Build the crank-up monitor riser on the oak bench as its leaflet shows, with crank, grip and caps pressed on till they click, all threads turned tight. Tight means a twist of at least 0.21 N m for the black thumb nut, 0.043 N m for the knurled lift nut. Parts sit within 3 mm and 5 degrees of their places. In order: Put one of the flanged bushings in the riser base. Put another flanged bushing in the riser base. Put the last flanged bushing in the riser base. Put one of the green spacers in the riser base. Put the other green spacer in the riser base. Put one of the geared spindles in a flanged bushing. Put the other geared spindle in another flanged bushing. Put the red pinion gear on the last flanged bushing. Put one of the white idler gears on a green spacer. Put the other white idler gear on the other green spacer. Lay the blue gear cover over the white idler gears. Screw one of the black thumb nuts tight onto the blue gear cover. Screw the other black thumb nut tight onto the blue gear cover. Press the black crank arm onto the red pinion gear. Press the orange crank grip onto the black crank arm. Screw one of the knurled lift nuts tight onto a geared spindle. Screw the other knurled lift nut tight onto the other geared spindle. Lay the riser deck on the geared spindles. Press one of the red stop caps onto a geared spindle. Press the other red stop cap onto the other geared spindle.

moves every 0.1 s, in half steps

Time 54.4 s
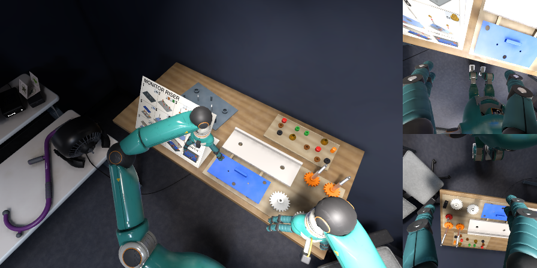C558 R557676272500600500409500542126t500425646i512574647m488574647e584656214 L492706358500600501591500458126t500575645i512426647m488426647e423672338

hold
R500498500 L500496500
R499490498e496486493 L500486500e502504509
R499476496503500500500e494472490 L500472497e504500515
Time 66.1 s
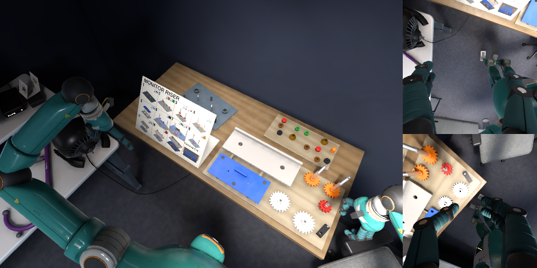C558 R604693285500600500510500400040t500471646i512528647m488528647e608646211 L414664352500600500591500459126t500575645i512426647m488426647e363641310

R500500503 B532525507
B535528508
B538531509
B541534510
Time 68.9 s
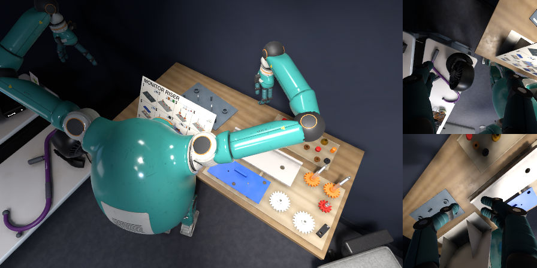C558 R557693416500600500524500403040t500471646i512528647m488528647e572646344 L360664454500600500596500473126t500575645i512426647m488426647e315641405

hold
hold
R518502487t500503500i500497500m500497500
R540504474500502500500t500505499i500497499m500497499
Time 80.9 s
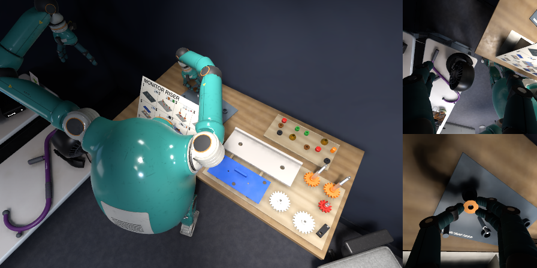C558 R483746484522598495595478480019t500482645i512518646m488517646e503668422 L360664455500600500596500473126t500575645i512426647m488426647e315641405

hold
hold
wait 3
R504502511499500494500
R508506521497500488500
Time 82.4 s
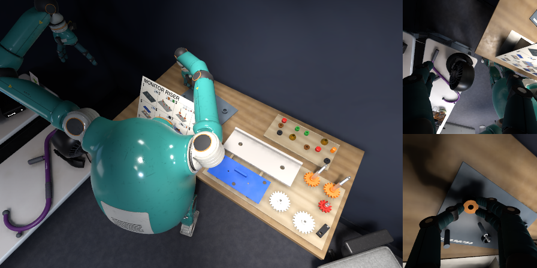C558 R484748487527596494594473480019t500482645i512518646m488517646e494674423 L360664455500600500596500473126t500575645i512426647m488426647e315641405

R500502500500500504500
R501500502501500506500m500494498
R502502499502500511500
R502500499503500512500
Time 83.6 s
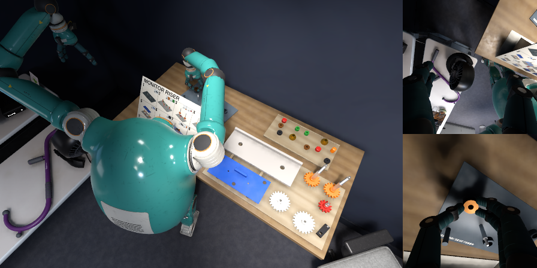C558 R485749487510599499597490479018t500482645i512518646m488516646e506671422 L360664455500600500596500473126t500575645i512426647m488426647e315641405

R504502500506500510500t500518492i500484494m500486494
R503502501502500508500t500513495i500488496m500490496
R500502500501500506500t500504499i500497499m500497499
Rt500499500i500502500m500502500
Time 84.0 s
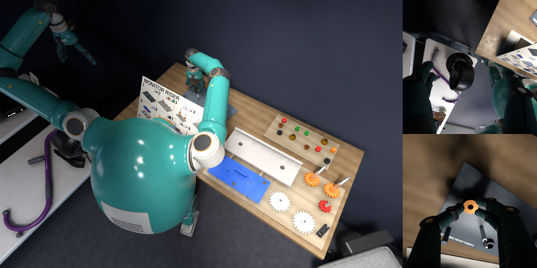C558 R485749487505600501598495479019t500481645i512518646m488516645e512670421 L360664455500600500596500473126t500575645i512426647m488426647e315641405

Rt500498500i500503500m500503501
Rt500497500i500504500m500505501
hold
hold
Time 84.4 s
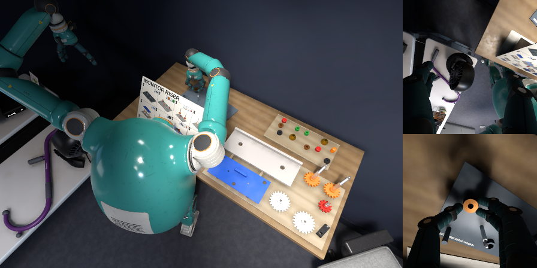C558 R485749487505600501598495479025t500478645i512522647m488519646e512670421 L360664455500600500596500473126t500575645i512426647m488426647e315641405

Rm500503501
Rt500499500m500502500
Rm500502500
Rt500499500
Rt500499500
hold
R502496499t500498500i500501500m500501500
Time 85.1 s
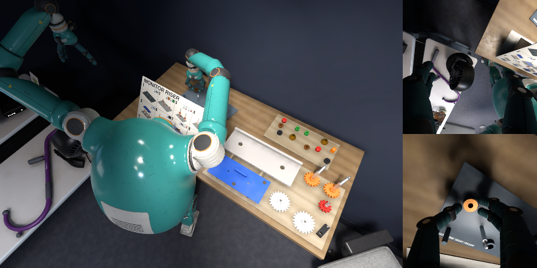C558 R485749487505600501598495479029t500477645i512523647m488522646e512670421 L360664455500600500596500473126t500575645i512426647m488426647e315641405

R505478497500502500500
R514460492t500499500
R536454474500506500500
R559458455500510500500
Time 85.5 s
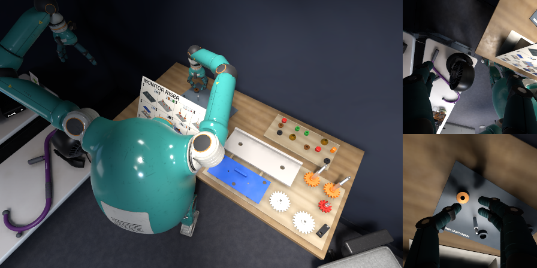C558 R490742483505600501597495476031t500475646i512523647m488523646e518664419 L360664455500600500596500473126t500575645i512426647m488426647e315641405

R574464444498512501500e586444460
R580472438498514501500
R581480437498514501500
R583482436498514501500
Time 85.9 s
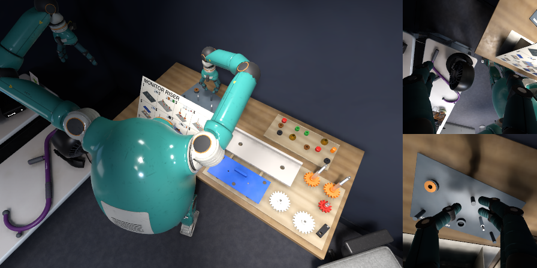C558 R508736470505600501594496466031t500475646i512523647m488523646e536653409 L360664455500600500596500473126t500575645i512426647m488426647e315641406

R585490435498514501500
R586492437500514500500
R584494438498514501500e560480433
R583494436498514501500
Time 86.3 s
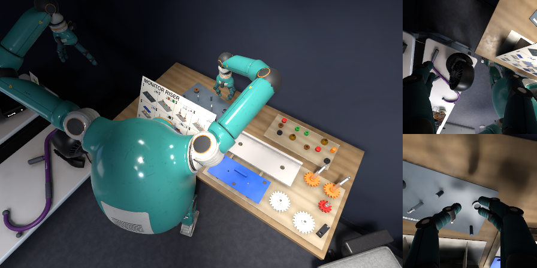C558 R526734456504600500590497456031t500475646i512523647m488523646e552649395 L360664455500600500596500473126t500575645i512426647m488426647e315641406

R585494435497514499500
R586500434497516499500
R584500438500514500500
R584500438500514500500
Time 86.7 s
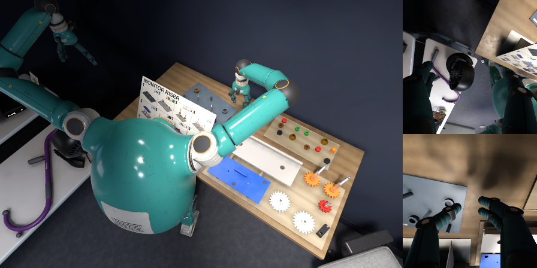C558 R544734442504600500585497447031t500475646i512523647m488523646e563648378 L360664455500600500596500473126t500575645i512426647m488426647e315641405

R586500437498514501500e534496424
R584500438498514501500
R586502437499514498500
R585504435499514498500
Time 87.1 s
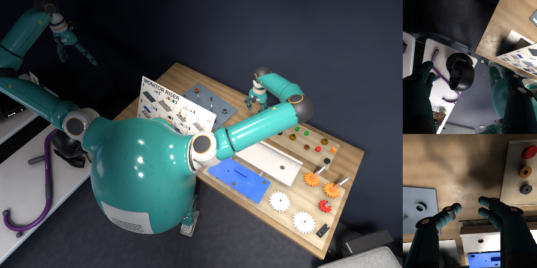C558 R563734428503600499579496438031t500475646i512523647m488523646e570648362 L360664455500600500596500473126t500575645i512426647m488426647e315641405

R585504435500516500500
R584504438500516500500
R584504438499514498500
R586506437499514498500
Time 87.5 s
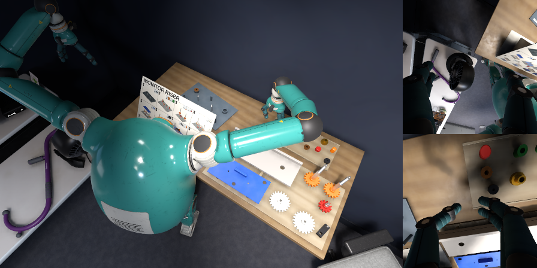C558 R581735414503600498571497430031t500475646i512523647m488523646e573651347 L360664455500600500596500473126t500575645i512426647m488426647e315641405

R584508438500514500500
R586508437498514501500
R586508437500514500500
R586510437499514498500
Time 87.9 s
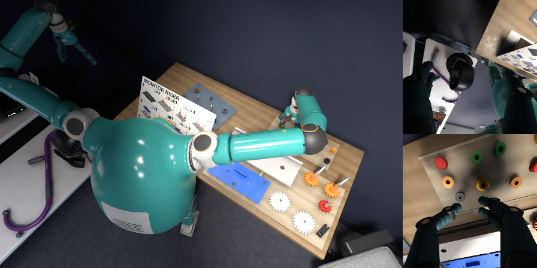C558 R599737400502600498563497423031t500475646i512523647m488523646e574653336 L360664455500600500596500473126t500575645i512426647m488426647e315641405

R586512437499514498500
R582514439499514498500
R574516444499514498500
R559516455500510500500
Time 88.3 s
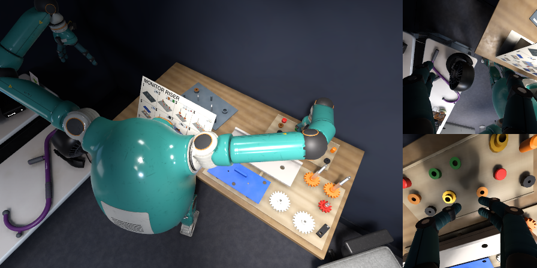C558 R615740388502600497555497417031t500475646i512523647m488523646e574654332 L360664455500600500596500473126t500575645i512426647m488426647e315641405

R543516470500506500500
R528514481499504498500
R514510492
hold
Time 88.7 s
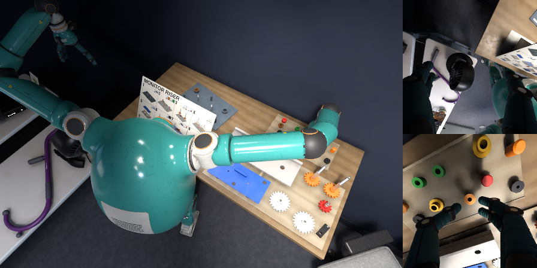C558 R620743384502600497553496415031t500475646i512523647m488523646e574655334 L360664455500600500596500473126t500575645i512426647m488426647e315641405

hold
hold
hold
R500518500
R500536500
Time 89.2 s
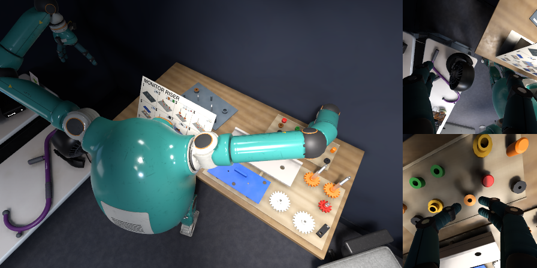C558 R620745384502600497553496415031t500475646i512523647m488523646e574655334 L360664455500600500596500473126t500575645i512426647m488426647e315641405

R500538500
R500528500
R500520500
R500512500
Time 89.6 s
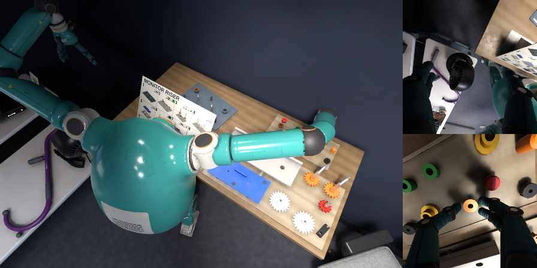C558 R620751384502600497553496415031t500475646i512523647m488523646e575657337 L360664455500600500596500473126t500575645i512426647m488426647e315641405

R500506500500502500500
hold
hold
Rt500504500i500496500m500497500
Rt500505500i500495500m500496500
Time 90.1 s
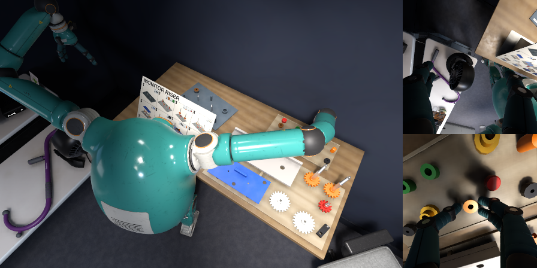C558 R620751384502600497553496415028t500477645i512522647m488522646e575657337 L360664455500600500596500473126t500575645i512426647m488426647e315641405

Rt500505500i500495500m500496500
Rt500505500i500495500m500496500
Rt500501500i500499500m500499500
Rt500504499i500497499m500498500
Rt500506498i500495498m500497499
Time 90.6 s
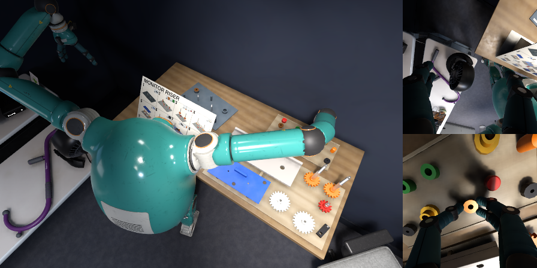C558 R620751384502600497553496415021t500481646i512519647m488519646e575657337 L360664455500600500596500473126t500575645i512426647m488426647e315641405

hold
Rt500507498i500494499m500495499
Rt500506498i500494499
Ri500495499
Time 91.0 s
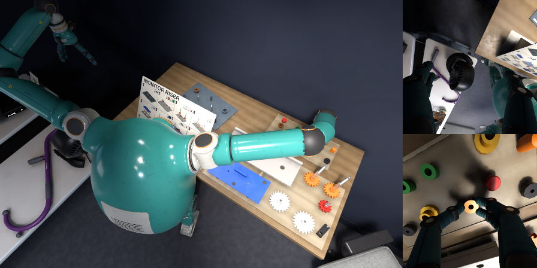C558 R620751384502600497553496415019t500482645i512518647m488518646e575657337 L360664455500600500596500473126t500575645i512426647m488426647e315641405

hold
Ri500495498
R500498500
R500488500
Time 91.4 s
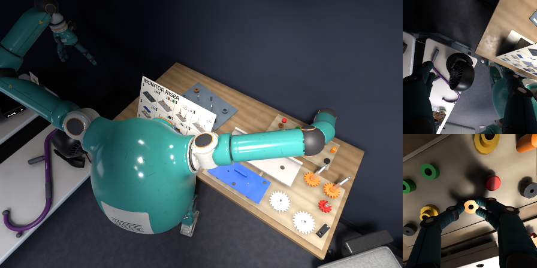C558 R620751384502600497553496415019t500482645i512518647m488518647e575657337 L360664455500600500596500473126t500575645i512426647m488426647e315641405

R497474502
R478464513
R456460529499498498500
R431466541496498498500
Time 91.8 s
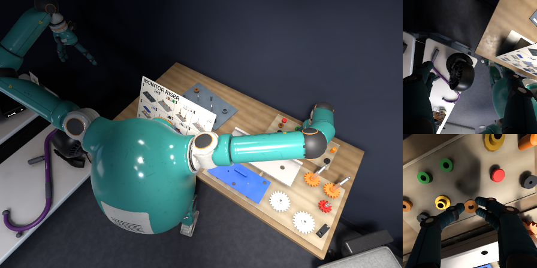C558 R614743388503600496553495415019t500482645i512518647m488518647e574655334 L360664455500600500596500473126t500575645i512426647m488426647e315641405

R417472552495498499500
R410478556495498499500
R407482558
R406488557497498499500e497488534
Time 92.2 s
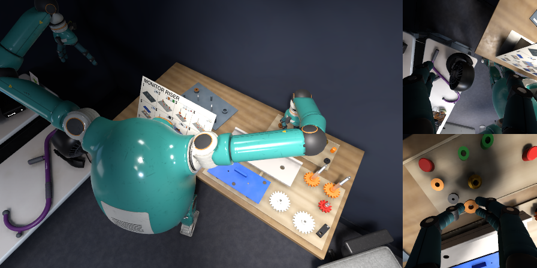C558 R595739400505600493554492416019t500482645i512518647m488518647e574654336 L360664455500600500596500473126t500575645i512426647m488426647e315641405

R407490556495498499500
R407490558495496499500
R407494556495498499500
R408496557496498498500
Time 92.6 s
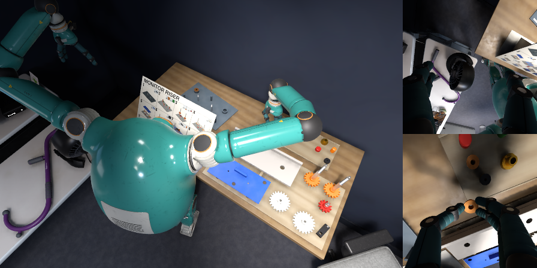C558 R575737413508599490555487418019t500482645i512518647m488518647e573651347 L360664455500600500596500473126t500575645i512426647m488426647e315641406

R408496557497498499500
R408498557496498500500e481488581
R408498557495498499500e474486588
R407500558496498498500
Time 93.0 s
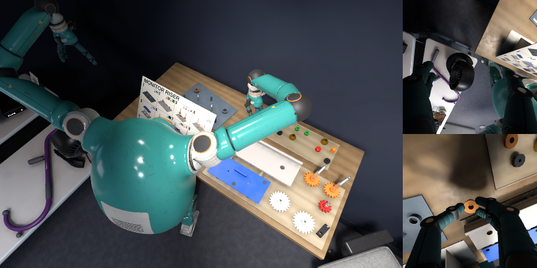C558 R555737425510599487556484419019t500482645i512518647m488518647e569649365 L360664455500600500596500473126t500575645i512426647m488426647e315641405

R407504556496498498500
R407506556495498499500
R408508557
R410514556497498499500e447506586
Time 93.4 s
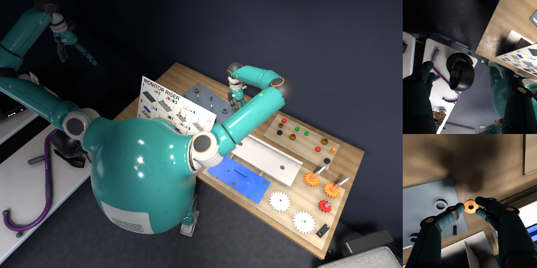C558 R536738438511598484557480420019t500482645i512518647m488518647e561650384 L360664455500600500596500473126t500575645i512426647m488426647e315641405

R417518552496498498500
R430520542
R449522531499500498500
R473522516
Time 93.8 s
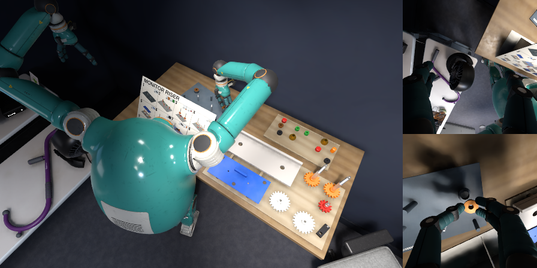C558 R522743446513597482557477421019t500482645i512518647m488518647e550653398 L360664455500600500596500473126t500575645i512426647m488426647e315641406

R488516507
R497508502
hold
hold
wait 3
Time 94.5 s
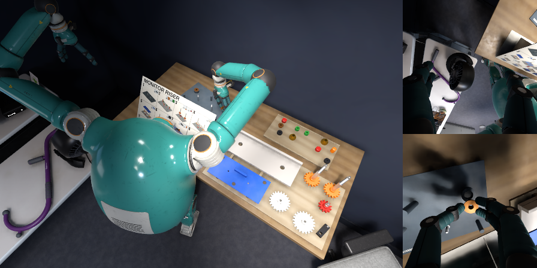C558 R521744446513598482557478421019t500482645i512518647m488518647e549654400 L360664455500600500596500473126t500575645i512426647m488426647e315641406

hold
R509510507493500497500
R517518513490500495500
R513516511492500495500
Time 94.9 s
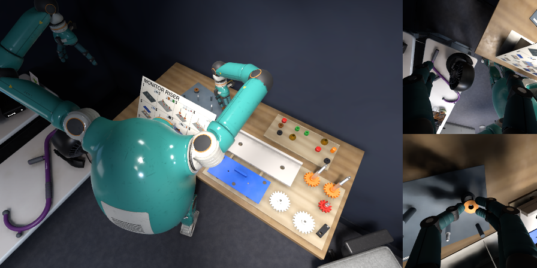C558 R524747448516596478557473422019t500482645i512518647m488518647e547656402 L360664455500600500596500473126t500575645i512426647m488426647e315641406

R506510506
R503506501
R500506500
hold
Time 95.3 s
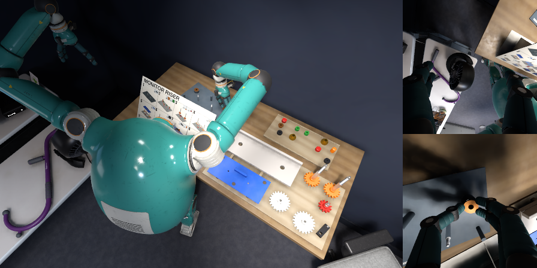C558 R524748448516596477556472422019t500482645i512518647m488518647e547658403 L360664454500600500596500473126t500575645i512426647m488426647e315641406

R498502504
hold
R498500501501500502500
R500500500504500502500
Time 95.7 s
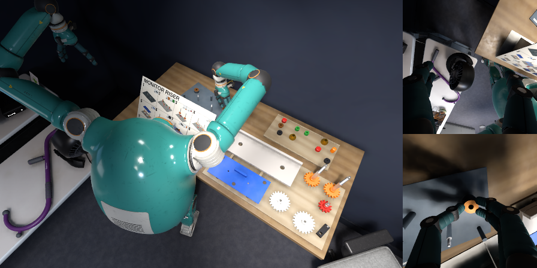C558 R524748449515596478557473422019t500482645i512518647m488518647e547658403 L360664455500600500596500473126t500575645i512426647m488426647e315641406

R502500499507500503500
R502500499509500507500
R501500497510500508500
R501502497512500509500
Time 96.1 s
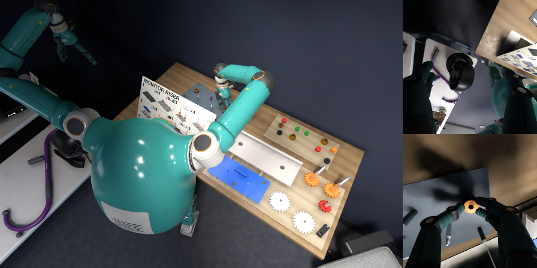C558 R524748448511598484558481421019t500482645i512518647m488518647e550657400 L360664455500600500596500473126t500575645i512426647m488426647e315641406

R502502499511500507500
R502500499506500506500
hold
hold
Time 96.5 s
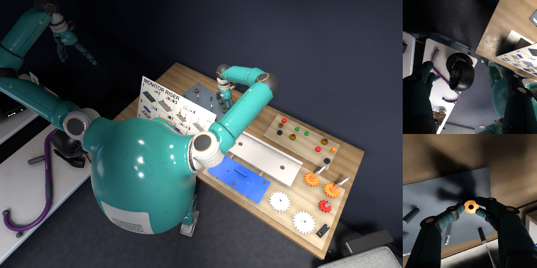C558 R524749448508599488558486420019t500482645i512518647m488518647e553657397 L360664455500600500596500473126t500575645i512426647m488426647e315641406

R502502499507500503500t500506498m500494498
R503502498513500506500t500507497i500493498m500493497
R502502496514500508500
R501502497509500507500t500506498i500495499m500495498
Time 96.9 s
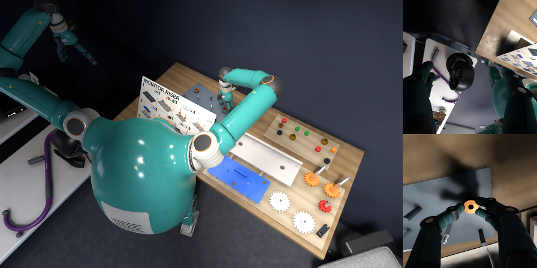C558 R524749448504600496559495419018t500482645i512517646m488517646e556657393 L360664454500600500596500473126t500575645i512426647m488426647e315641406

R502502499t500502500i500499500m500499500
R500502500501500502500t500499500i500501500m500501501
R500500500t500498500i500502500m500503501
Rt500497500i500504500m500504500
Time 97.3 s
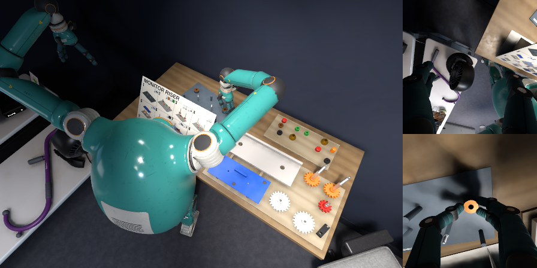C558 R524749448502600497559496419022t500480645i512519647m488519647e557657392 L360664455500600500596500473126t500575645i512426647m488426647e315641406

Rt500497500
Rt500497500
hold
hold
Rt500499500
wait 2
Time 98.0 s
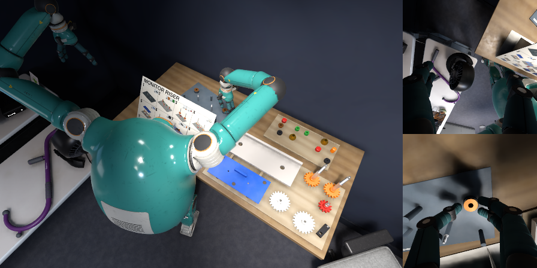C558 R525749448502600497559496419029t500477646i512522647m488522647e557657392 L360664455500600500596500473126t500575645i512426647m488426647e315641406

R510484497500498500500t500499500i500501500m500501500
R523468491500494500500
R547464481500486500500e522476459
R571472471500480500500m500501500e531482444
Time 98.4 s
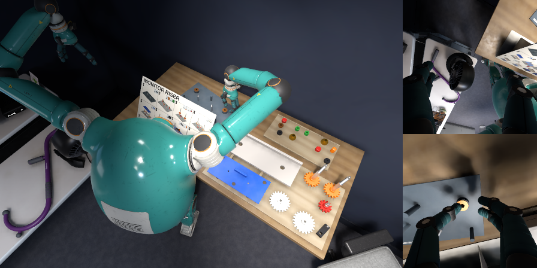C558 R532743445503600497565496424030t500476646i512523647m488523647e560654387 L360664455500600500596500473126t500575645i512426647m488426647e315641406

R588478464502476499500e537488433
R593486460500472500500e538496431
R594488462500472500500e533498434
R594490462502472499500e528500434
